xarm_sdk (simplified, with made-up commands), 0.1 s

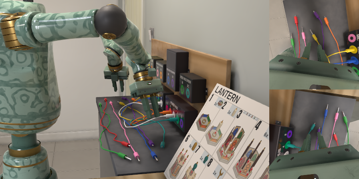R 480 -251 105, 18 -38 -91, -91 -42 0, 23. L 421 244 94, 16 39 -91, 93 -37 0, 23. Base. Camera 230 -1344 442, 16 96 -21, 99 -17 0
right.set_servo_cartesian([479.9, -250.8, 105.4, -179.9, -25.0, -65.3])
right.set_gripper_position(176)
left.set_servo_cartesian([421.0, 244.1, 93.9, 179.9, -25.1, 68.2])
left.set_gripper_position(176)
base.move(0.0, 0.0, 0.0)

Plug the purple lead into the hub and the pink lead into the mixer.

right.set_servo_cartesian([474.4, -261.5, 79.9, -180.0, -25.0, -77.3])
left.set_servo_cartesian([400.5, 275.0, 78.5, 180.5, -25.0, 80.5])
base.move(0.1, 0.0, 0.0)
